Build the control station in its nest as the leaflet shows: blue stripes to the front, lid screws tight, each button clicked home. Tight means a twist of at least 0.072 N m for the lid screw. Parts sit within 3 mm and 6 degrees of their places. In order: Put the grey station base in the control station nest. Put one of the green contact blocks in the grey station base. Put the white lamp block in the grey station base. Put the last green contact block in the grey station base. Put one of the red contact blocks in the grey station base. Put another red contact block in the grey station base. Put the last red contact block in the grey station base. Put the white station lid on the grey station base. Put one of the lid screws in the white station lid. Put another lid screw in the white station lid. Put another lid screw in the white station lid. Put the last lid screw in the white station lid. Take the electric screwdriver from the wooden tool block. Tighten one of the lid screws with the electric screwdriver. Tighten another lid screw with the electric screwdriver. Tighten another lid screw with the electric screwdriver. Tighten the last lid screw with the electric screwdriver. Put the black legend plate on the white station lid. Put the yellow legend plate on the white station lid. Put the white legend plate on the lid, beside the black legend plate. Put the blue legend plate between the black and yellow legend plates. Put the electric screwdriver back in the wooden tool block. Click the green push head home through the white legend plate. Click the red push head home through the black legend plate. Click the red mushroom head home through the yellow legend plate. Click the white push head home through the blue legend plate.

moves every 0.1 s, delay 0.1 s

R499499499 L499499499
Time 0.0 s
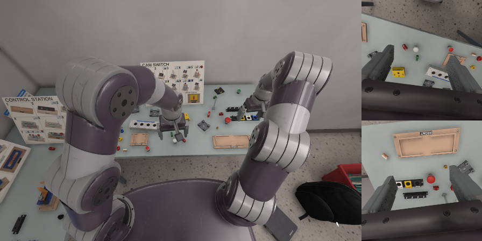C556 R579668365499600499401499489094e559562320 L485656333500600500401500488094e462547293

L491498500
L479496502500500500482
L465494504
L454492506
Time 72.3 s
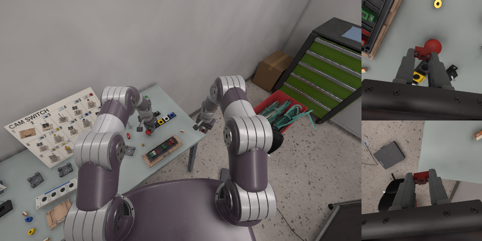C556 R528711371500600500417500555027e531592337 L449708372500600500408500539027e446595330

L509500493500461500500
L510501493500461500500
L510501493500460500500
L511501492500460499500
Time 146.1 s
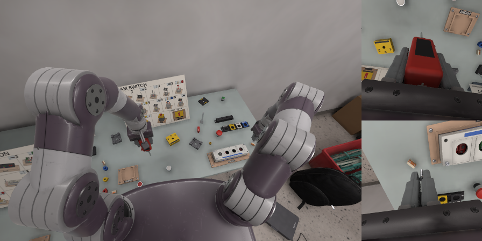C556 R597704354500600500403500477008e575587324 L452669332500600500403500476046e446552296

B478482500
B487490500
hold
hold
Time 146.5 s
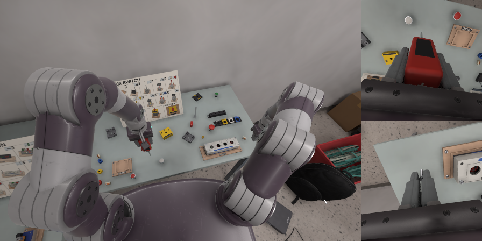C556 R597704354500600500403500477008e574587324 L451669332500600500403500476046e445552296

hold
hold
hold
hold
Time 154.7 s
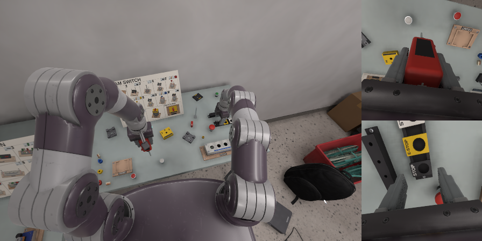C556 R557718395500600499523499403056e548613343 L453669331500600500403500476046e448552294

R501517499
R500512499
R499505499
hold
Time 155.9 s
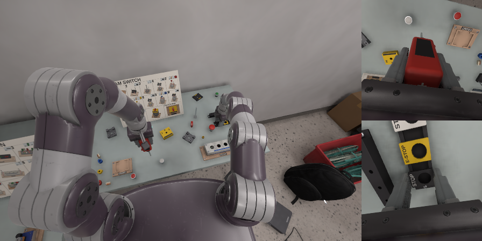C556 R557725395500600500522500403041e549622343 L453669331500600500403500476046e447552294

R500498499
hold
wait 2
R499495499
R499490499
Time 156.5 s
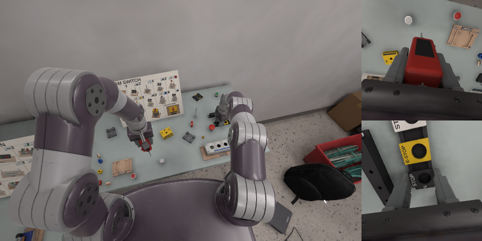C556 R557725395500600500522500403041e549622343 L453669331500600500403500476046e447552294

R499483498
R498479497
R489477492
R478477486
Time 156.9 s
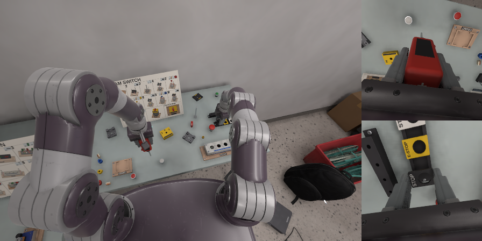C556 R556718395500600500522500403041e548615343 L453669331500600500403500476046e447552294

R470479481
R465481478
R466487478
R470492480
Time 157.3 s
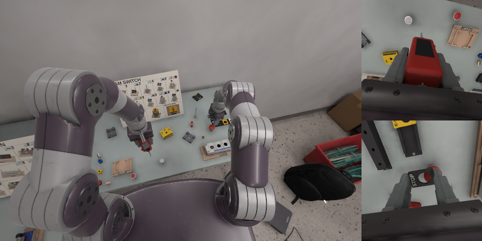C556 R544710387500600501522501403041e542601341 L453669331500600500403500476046e448552294

R477496485
R485498490
R493499494
hold
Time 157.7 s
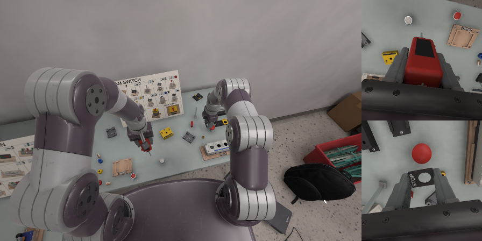C556 R535709382500600500522500403041e536596339 L453669331500600500403500476046e448552294

hold
hold
R499499499 B500497500
B500490500
B499479500
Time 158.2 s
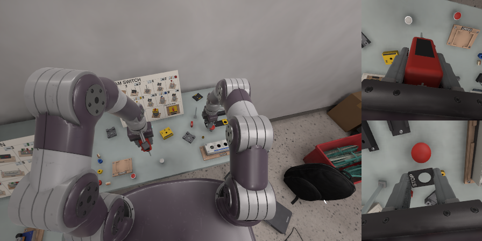C556 R535708382500600500522500403041e536595339 L453669331500600500403500476046e448552294

B499468500
B499458500
B499449500
B499442500
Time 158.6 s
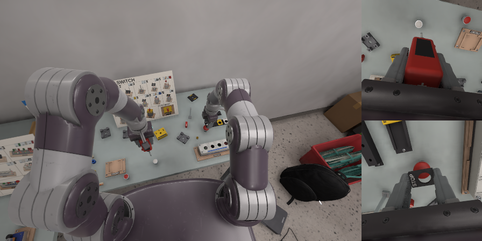C556 R536708382500600500522500403041e537595339 L454669331500600500403500476046e450552294

B498438500
B498436500
B498435500
B499436500
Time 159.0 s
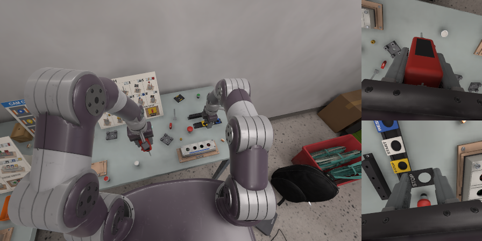C556 R535709382500600500522500403041e535595339 L453669331500600500403500475046e448552294

B499439500
B499444500
B498451500
B499460500
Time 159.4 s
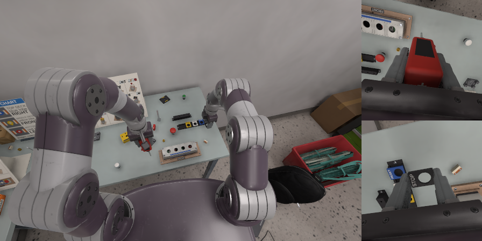C556 R535709382500600500522500403041e534595339 L452669331500600500403500475046e447552294

B499470500
B500481500
B500492500
hold
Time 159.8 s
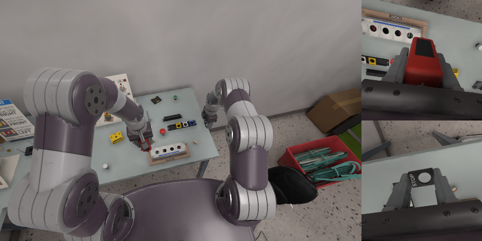C556 R534709382500600500522500403041e533595339 L451669331500600500403500476046e445552294

hold
hold
hold
hold
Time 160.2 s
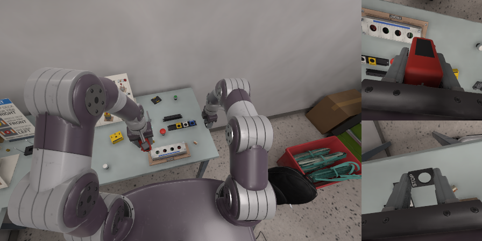C556 R536708382500600500522500403041e536595339 L453669331500600500403500475046e448552294

hold
hold
hold
L501498501
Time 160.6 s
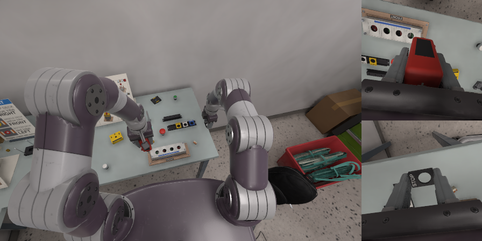C556 R535709382500600500522500403041e535595339 L452669331500600500403500476046e447552294

L502498503
L502498502
hold
hold
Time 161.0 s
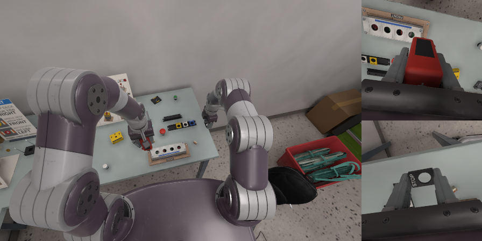C556 R535709382500600500522500403041e535595339 L453669332500600500403500476046e448552295

hold
L500503499
L501507500
L501507499
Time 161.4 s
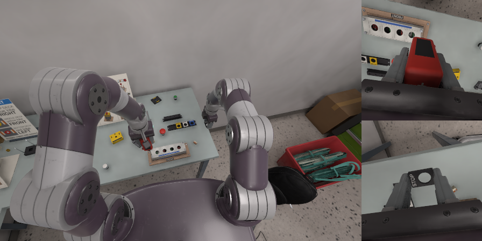C556 R535709382500600500522500403041e535595339 L453670332500600500403500476046e448553296

L501505499
L500502499
hold
hold
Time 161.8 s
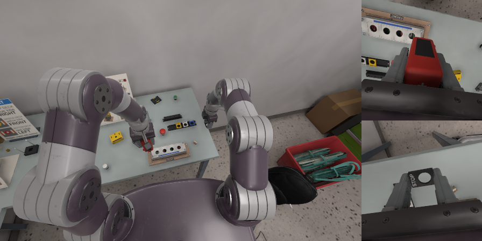C556 R535709382500600500522500403041e535595339 L454673332500600500403500476046e449555297

hold
L500500499
L500503499
L500504499
L500505499
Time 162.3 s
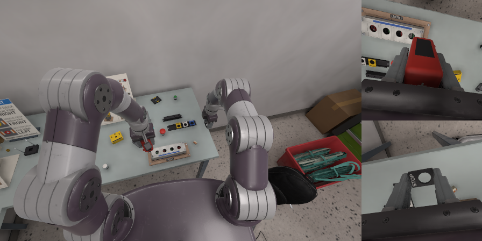C556 R535709382500600500522500403041e535595339 L454673332500600500403500476046e449555298

L500505499501501500500
hold
L499505499
hold
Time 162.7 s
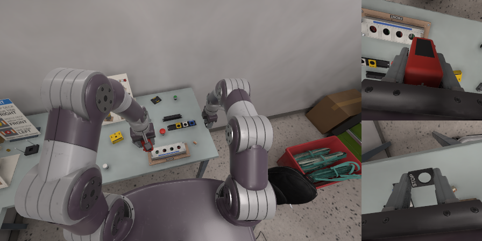C556 R535709382500600500522500403041e535596340 L454674333500600500403500476046e449556299

hold
L500505499501501500500
hold
L499504499
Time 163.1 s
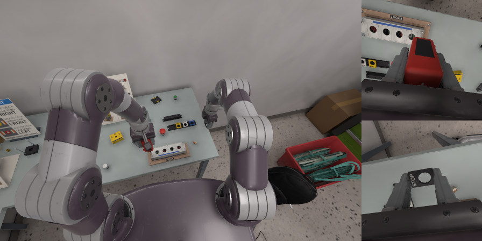C556 R535709382500600500522500403041e535596340 L454674333500600499403500477046e449556299

hold
L499504499
hold
L500505498
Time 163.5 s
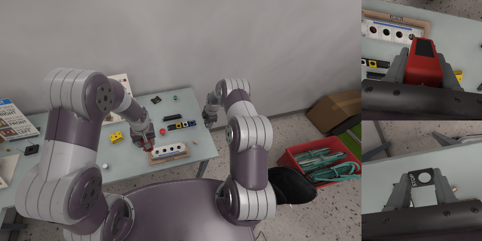C556 R535709382500600500522500403041e535596340 L454674333500600499403500477046e449556299

L499505498501501500500
L499504499
hold
L499505499
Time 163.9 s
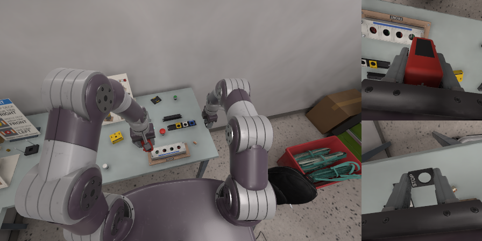C556 R535709382500600500522500403041e535596340 L454674333500600500402500478046e448556299

hold
hold
L500504499501501500500
hold
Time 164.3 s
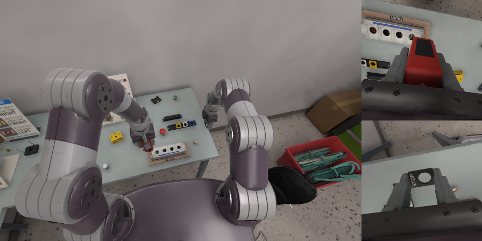C556 R535709382500600500522500403041e535596340 L454674333500600500402500478046e448556299

L499505499
hold
hold
hold
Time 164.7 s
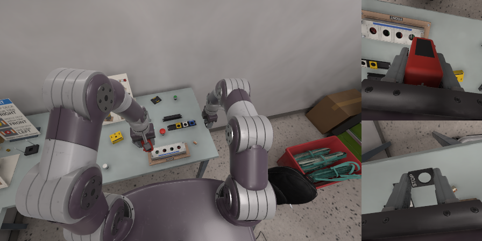C556 R535709382500600500522500403041e535596340 L454674333500600499402500479046e449556300

L500504499501501500500
hold
L499505498
hold
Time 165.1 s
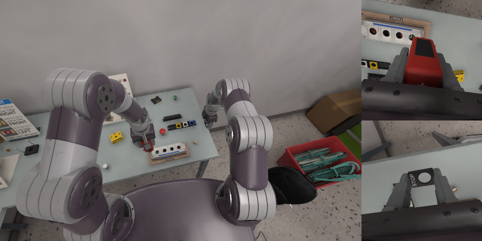C556 R535709382500600500522500403041e535596340 L454675333500600499402500479046e449556300

hold
L499505499500501500500
hold
hold
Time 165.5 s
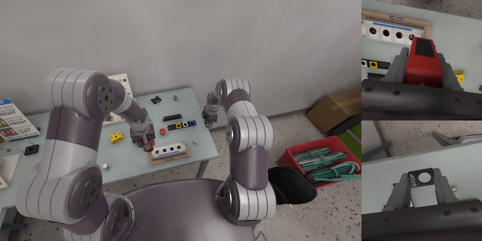C556 R535709382500600500522500403041e535596340 L454675333500600500402500479046e449556300

hold
L499499499500500500500
hold
L499499499
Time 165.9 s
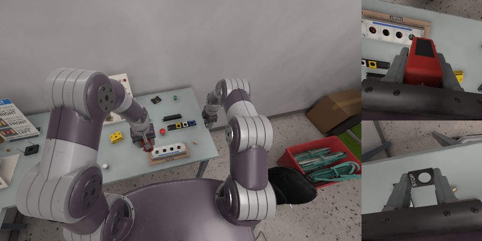C556 R535709382500600500522500403041e535596340 L454675333500600499403500477046e448556300

hold
hold
L499498499500497500500
L499497499500492500500
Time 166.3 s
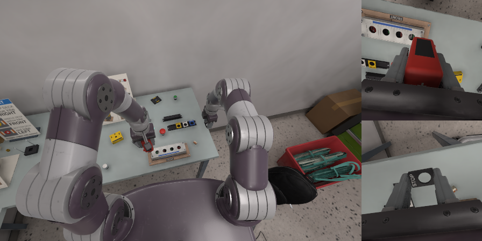C556 R535708382500600500522500403041e535595339 L454675333500600499403500476046e449556299

L500493499500493500500
L500490498
L500488498
L499488501
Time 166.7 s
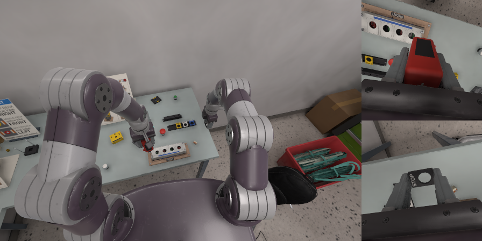C556 R535709382500600500522500403041e535595339 L454673332500600499405500469046e449555298

L496493513501504500500
L493499524501507500500
L494503524501506500500
L496504517501504501500
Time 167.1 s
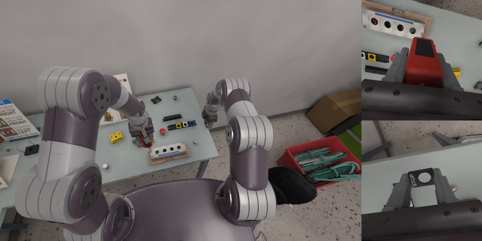C556 R535708382500600500522500403041e535595340 L452670338500600499403500474046e447555300

L498503507
L499500500501501500500
hold
hold
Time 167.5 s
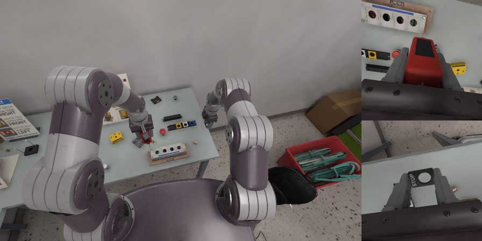C556 R535709382500600500522500403041e535595339 L451672342500600500403500478046e447557302

hold
L500501500
L501504500
L501506499
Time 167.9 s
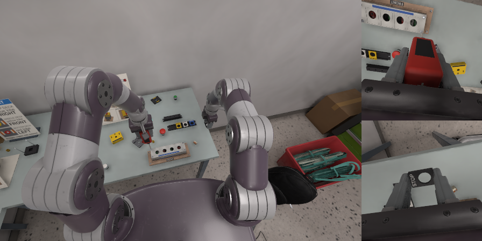C556 R535709382500600500522500403041e535595339 L451672343500600500402500478046e447557302

L500505499
L499506499
L499506499501501500500
hold
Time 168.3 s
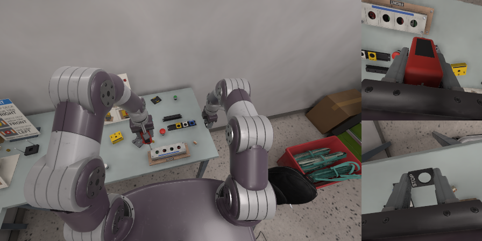C556 R535709382500600500522500403041e535596340 L451674343500600500402500478046e447559305

L499505500
hold
hold
hold
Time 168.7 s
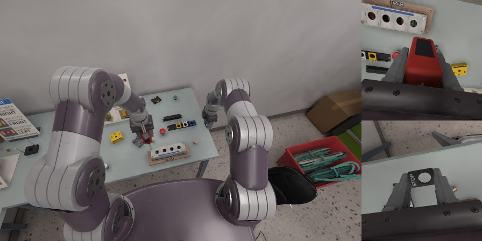C556 R535709382500600500522500403041e535596340 L451674343500600499402500479046e447559305

L499504498501501500500
hold
L499504499
hold
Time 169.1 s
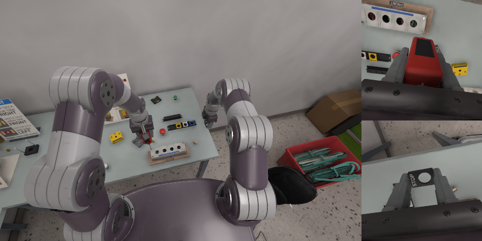C556 R535709382500600500522500403041e535596340 L451674343500600500402500480046e447559304

L500505499
hold
hold
L499504499501501500500
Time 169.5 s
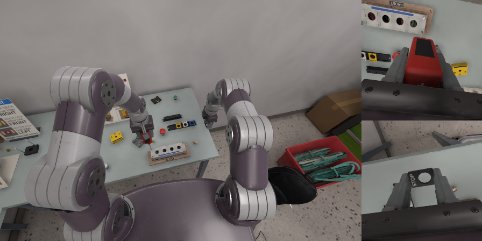C556 R535709382500600500522500403041e535596340 L451674343500600499402500480046e447559305

L499505499
hold
hold
hold
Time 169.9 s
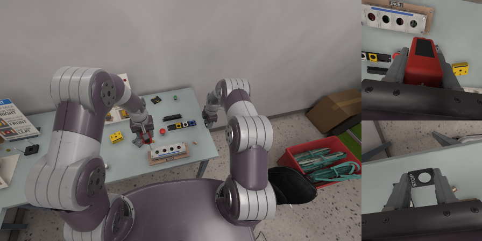C556 R535709382500600500522500403041e535596340 L451674343500600499402500480046e447559305

hold
hold
L499505499501501500500
hold
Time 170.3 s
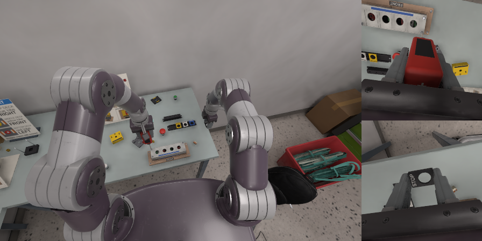C556 R535709382500600500522500403041e535596340 L451674343500600500402500480046e447559305

hold
hold
hold
hold
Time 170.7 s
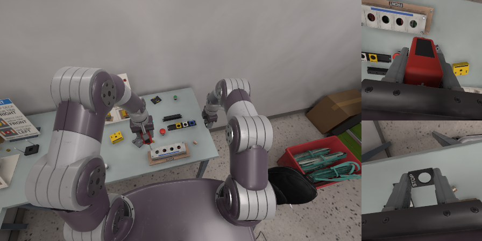C556 R535709382500600500522500403041e535596340 L451674343500600500402500481046e447559305

L499505499501501500500
hold
hold
hold
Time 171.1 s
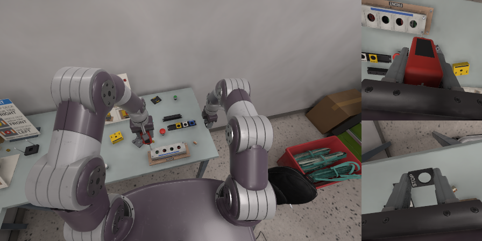C556 R535709382500600500522500403041e535596340 L451675343500600500402500482046e447559305

L499505499
hold
hold
L499499499500500500500
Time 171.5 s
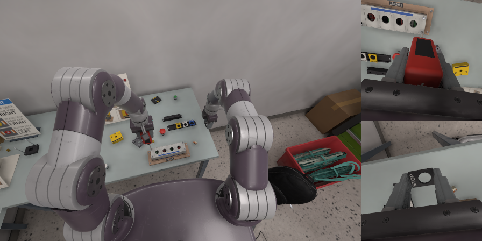C556 R535709382500600500522500403041e535596340 L451675343500600500402500481046e447559305

hold
hold
hold
hold
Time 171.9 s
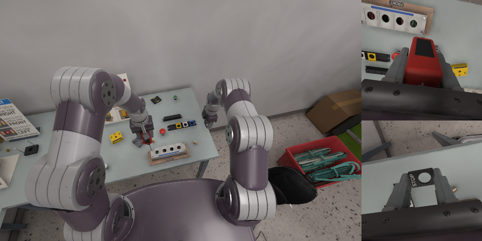C556 R535709382500600500522500403041e535595339 L451675343500600499402500479046e447559304

L500498499500497500500
L500497499500492500500
L500493499500493500500
L500490499
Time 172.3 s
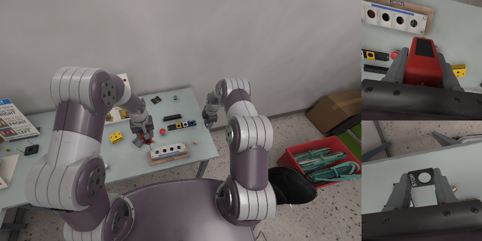C556 R535708382500600500522500403041e535595339 L451674343500600499404500473046e447559304

L500488499
L502487499
L517486503500501500500
L535487507
